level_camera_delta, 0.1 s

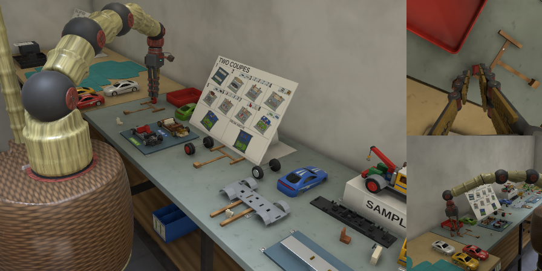R -224 596 1610, -5 99 -14, -34 -15 -93, 18. Base. Camera 647, 0 46 89, 100 -1 0

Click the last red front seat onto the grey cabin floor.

R500512498 B500500500
